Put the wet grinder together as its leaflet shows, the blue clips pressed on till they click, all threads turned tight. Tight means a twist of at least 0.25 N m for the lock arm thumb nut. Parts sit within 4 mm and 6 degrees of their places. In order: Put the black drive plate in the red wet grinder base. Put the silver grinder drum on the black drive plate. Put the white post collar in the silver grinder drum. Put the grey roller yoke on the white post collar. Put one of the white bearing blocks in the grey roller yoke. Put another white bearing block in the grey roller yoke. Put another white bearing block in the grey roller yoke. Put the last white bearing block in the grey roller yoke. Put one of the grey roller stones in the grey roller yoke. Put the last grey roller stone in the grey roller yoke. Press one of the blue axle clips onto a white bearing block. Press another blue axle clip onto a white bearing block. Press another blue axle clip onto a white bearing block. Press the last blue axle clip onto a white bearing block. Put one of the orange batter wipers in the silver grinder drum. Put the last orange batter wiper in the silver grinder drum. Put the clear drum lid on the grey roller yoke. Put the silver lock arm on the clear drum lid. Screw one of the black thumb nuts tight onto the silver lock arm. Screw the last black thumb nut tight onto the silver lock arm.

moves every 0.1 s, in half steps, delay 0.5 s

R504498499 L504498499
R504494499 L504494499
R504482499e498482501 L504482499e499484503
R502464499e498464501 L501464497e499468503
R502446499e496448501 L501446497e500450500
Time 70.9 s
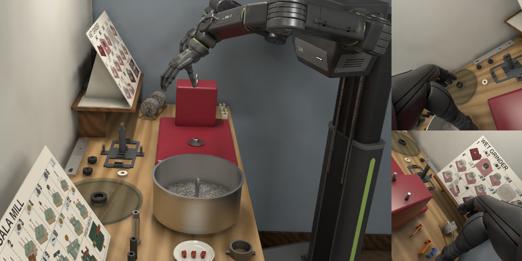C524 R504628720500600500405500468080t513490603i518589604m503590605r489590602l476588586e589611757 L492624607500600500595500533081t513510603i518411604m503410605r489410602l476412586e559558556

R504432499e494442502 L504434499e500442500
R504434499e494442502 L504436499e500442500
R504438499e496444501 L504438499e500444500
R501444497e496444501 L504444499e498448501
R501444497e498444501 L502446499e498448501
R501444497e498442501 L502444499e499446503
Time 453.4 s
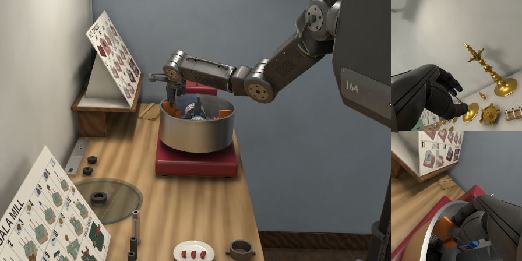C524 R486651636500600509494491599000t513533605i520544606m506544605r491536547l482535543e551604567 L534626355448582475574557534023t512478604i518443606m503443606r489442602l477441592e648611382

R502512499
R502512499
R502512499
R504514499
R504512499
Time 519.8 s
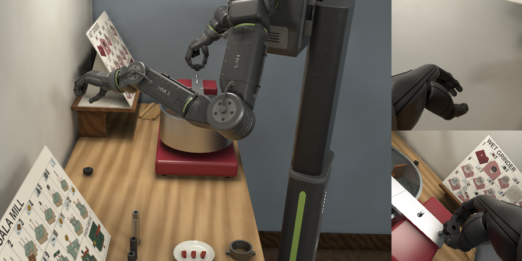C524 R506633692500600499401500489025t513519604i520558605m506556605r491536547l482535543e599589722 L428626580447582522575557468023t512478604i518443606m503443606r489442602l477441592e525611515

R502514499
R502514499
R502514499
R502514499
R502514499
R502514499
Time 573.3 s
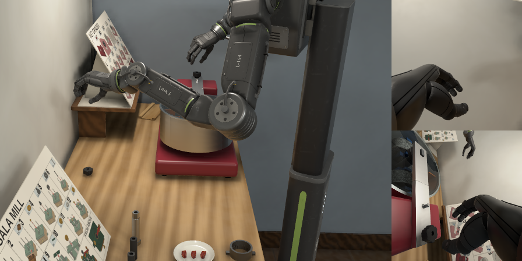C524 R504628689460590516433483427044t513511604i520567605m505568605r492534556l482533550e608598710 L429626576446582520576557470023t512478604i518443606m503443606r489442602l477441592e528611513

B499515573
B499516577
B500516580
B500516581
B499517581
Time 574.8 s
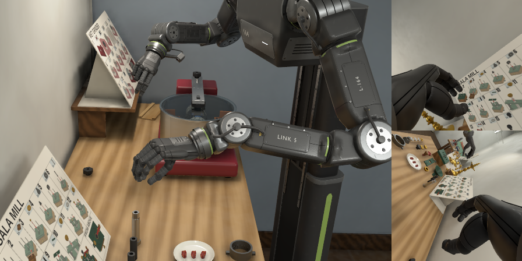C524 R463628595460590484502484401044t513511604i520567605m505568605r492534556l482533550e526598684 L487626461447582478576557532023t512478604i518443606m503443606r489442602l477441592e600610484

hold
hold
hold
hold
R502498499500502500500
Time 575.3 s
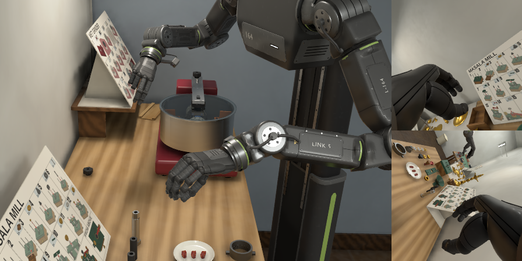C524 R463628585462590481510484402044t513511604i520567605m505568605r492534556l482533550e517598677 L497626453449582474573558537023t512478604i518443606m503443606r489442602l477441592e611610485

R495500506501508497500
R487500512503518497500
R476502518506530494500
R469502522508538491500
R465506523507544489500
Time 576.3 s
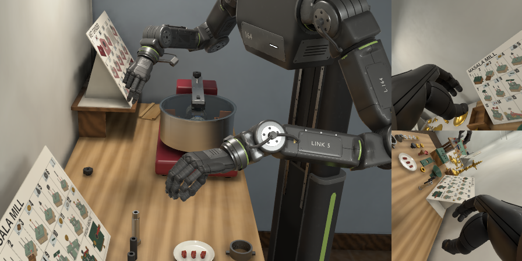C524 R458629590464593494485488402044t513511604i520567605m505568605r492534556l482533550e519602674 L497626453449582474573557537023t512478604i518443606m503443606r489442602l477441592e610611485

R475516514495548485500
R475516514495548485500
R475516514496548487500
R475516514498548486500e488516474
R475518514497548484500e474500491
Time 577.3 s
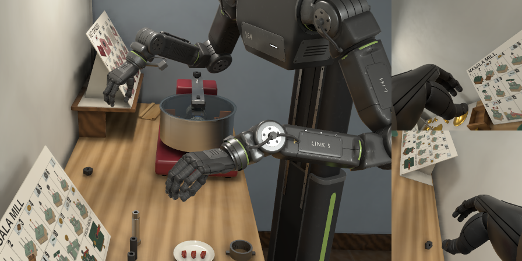C524 R447635596486599506427494432044t513511604i520567605m505568605r492534556l482533550e520614660 L497626453449582474573557537023t512478604i518443606m503443606r489442602l477441592e610611485

R479520513495546485500e455478504
R479520513495546485500e454478502
R478522511495548485500e455480497
R476526512496546487500e450472501
R468550512498538492500e451468505
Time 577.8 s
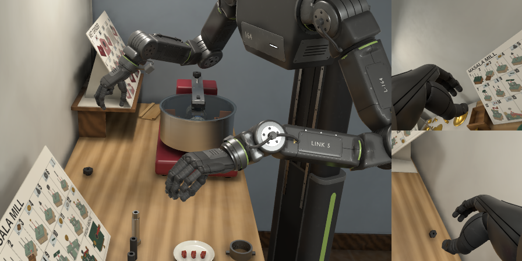C524 R442639598499600506408501461044t513511604i520567605m505568605r492534556l482533550e511610662 L497626453449582474573557537023t512478604i518443606m503443606r489442602l477441592e610611485

R456578514498526501500e462478499
R450606514500516506500e481504481
R450622507499512511500e502532460
R454630502500508513500e515550441
R460630498500508513500
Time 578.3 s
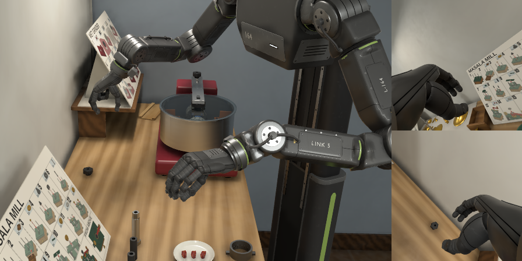C524 R436647601511599501401511494044t513511604i520567605m505568605r492534556l482533550e502605662 L497626453449582474573557537023t512478604i518443606m503443606r489442602l477441592e610610485

R468618498500506513500
R472602496499506511500
R480576498500504508500
R487552498500502506500
R494530500
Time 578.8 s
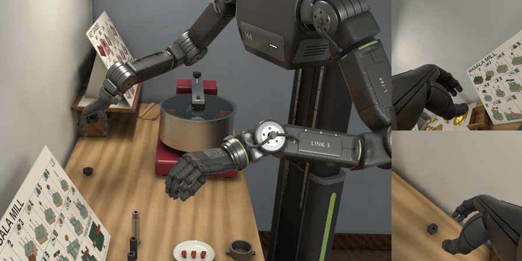C524 R425672602505600500400505503044t513511604i520568605m505568605r492534556l482533550e500610654 L497626453449582474573557537023t512478604i518443606m503443606r489442602l477441592e610610485

hold
R500504500501500502500
hold
hold
hold
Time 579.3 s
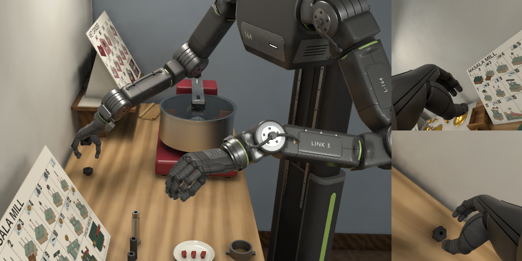C524 R421685602501600500400501505044t513511604i520568605m505568605r492534556l482533550e501615645 L497626453449582474573557537023t512478604i518443606m503443606r489442602l477441592e610610485

R503516501
R503534501t500503500i500497500m500497500
R503550501t500505500i500498500m500498500
R501552502501498502500t500509499i499496499m500496499r500500498l500500498
R501544502t500504500i500496500m500496500r500499500l501500500
R501532502t500504500i500495500m500495500r500500501
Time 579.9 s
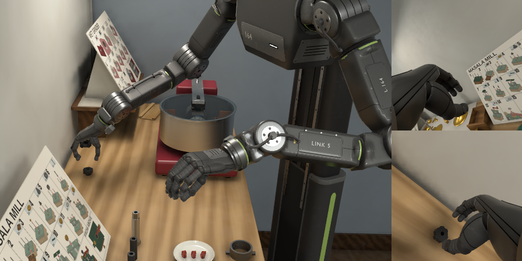C524 R421686601500600500400500505044t513511604i520568605m505568605r492534556l482533550e501615644 L497626453449582474573557537023t512478604i518443606m503443606r489442602l477441592e610610485

R503518501t500502500m500496500r500500501l500500501
Rt500503500i500495500m500495500
R501502502t500503500i500495500m500495500
Rt500499500i500499500m501500500
Rt500505499i500499499m500499499r500500499l500500499
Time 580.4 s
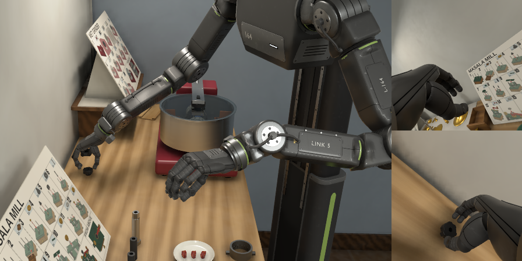C524 R421696602500600500400500504032t513518604i520562605m505563605r492533555l482533550e500617638 L497626453449582474573557537023t512478604i518443606m503443606r489442602l477441592e610610485

Rt501511498i499497499m500497499r500500497l500500498
Rt501514497i499495499m500495499l501500498
Rl501500498
R503486501t500508498r500500498l501501498
R503462501498500501500r500500498
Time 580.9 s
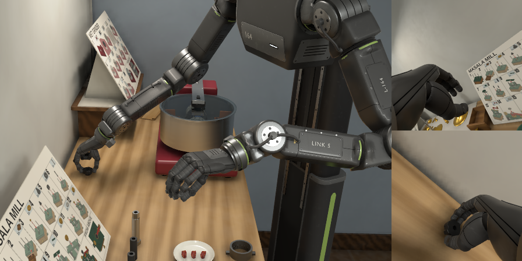C524 R421697602499600500400499504028t513518604i520559605m505559605r492534556l482533550e500617637 L497626453449582474573558537023t512478604i518443606m503443606r489442602l477441592e610610485

R503430501497500505500r500500498l500500498
R503398501493500513500r500500498l500500498e515482567
R505376503491500518500t501510498r500500498
R505362503488500521500t501512498i500495499m500494498r500500498l500500498
R505358503488500523500t501513497i500494499r500501498
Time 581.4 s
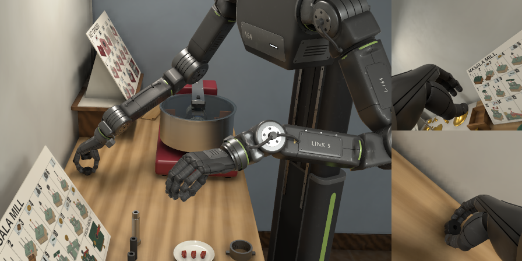C524 R421696602499600500400499504026t513521604i520559605m505560605r492534552l482534547e501617639 L497626453449582474573557537023t512478604i518443606m503443606r489442602l477441592e610610485

R505356503488500523500l500501498
R505356503487500525500
R505356503487500525500t502512497m499493498r499501499e509466554
R505358503487498525500
R505360503488498523500
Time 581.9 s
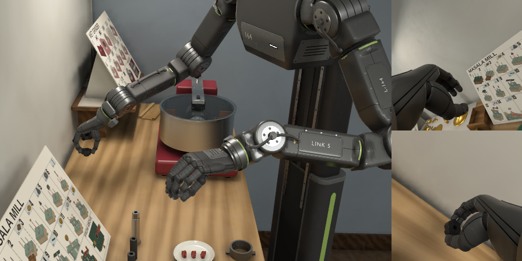C524 R421674602490599495401490505025t513521604i520558605m505559605r492534549l482534544e505613653 L497626453449582474573558537023t512478604i518443606m503443606r489442602l477441592e611610485

R505370503490500520500
R504384501491500518500
R504408501492500515500
R504432501493500513500
R503456501
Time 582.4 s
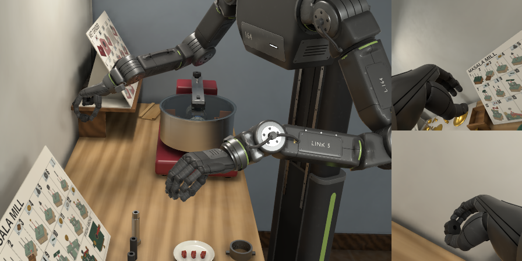C524 R421644602473595486404473506025t513521604i521558605m505559605r491535548l482535543e507606664 L497626453449582474573558537023t512478604i518443606m503443606r489442602l477441592e610610485

R503476501497500505500t499510498i499496499m500495498r500501499
Rt499508498i499497499m500496498
hold
hold
hold
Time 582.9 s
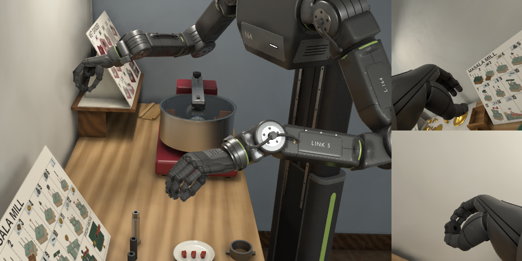C524 R421623602462590481408463508025t514521604i520558605m505559605r491535548l482535543e507603668 L497626453449582474573557537023t512478604i518443606m503443606r489442602l477441592e610610485

B499500499
B494502492
B483505478
B471508462
B460511448
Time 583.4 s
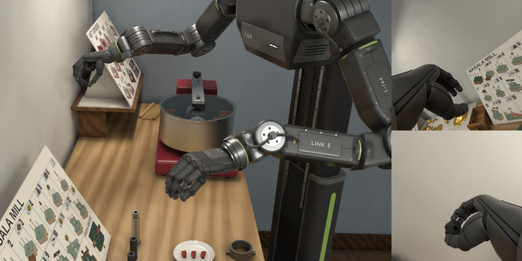C524 R421622602461590480408462508025t513521604i520558605m505559605r491536547l482535543e507603668 L497626453449582474573557537023t512478604i518443606m503443606r489442602l477441592e610610485

B452514437
B447517430
B446518428
B448517430
B452515435
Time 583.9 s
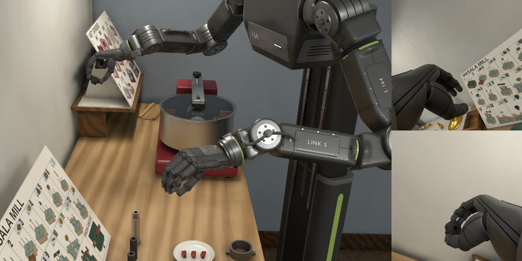C524 R435622619459590485409462518025t513521604i520558605m505559605r491536547l482535543e528603677 L495626464447582479576557529023t512478604i518443606m503443606r489442602l477441592e613610484

B459512445
B469509458
B480506474
B492502489
hold
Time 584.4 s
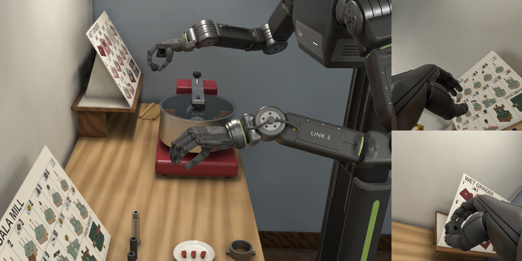C524 R483622658456590496418462542025t513521604i520558605m505559605r491536547l482535543e582603688 L499626492443582494581558507023t512478604i518443606m503443606r489442602l477441592e615610480

hold
hold
hold
hold
hold
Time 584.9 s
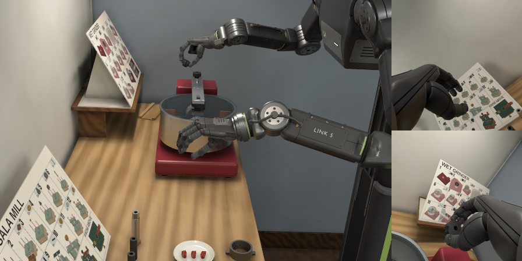C524 R495622665456590499420462547025t513521604i520558605m505559605r491536547l482535543e601603688 L500626499443582498582558502023t512478604i518443606m503443606r489442602l477441592e616611479

hold
hold
hold
hold
hold
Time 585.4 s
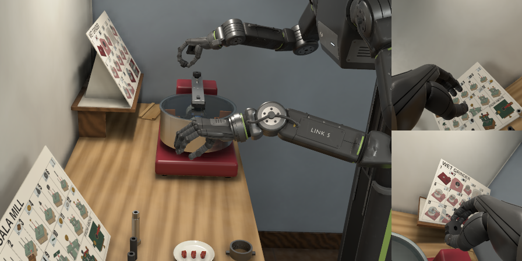C524 R496622665456590499420462547025t513521604i520558605m505559605r491536547l482535543e601603688 L500626499442582498582558502023t512478604i518443606m503443606r489442602l477441592e616610479

R508502504501494496500
R509508510503488491500
R516514518505480482500
R520516523507474477500
R525518526508468472500
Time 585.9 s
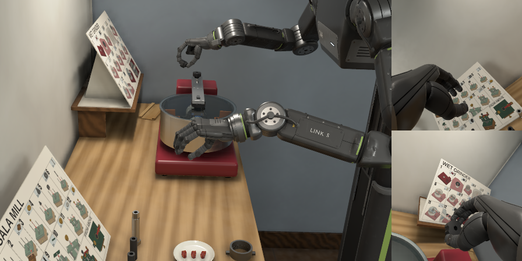C524 R495622665456590499420462547025t513521604i520558605m505559605r491536547l482535543e601603688 L500626499443582498582557502023t512478604i518443606m503443606r489442602l477441592e616610479

R525518528508466472500t500510498i499496499m501495499
R528520529507466470500t500511497m501494499
R525520528507466470500t500513497i499495499
R525520528507468470500m500493498
R523518526508468472500t501512497
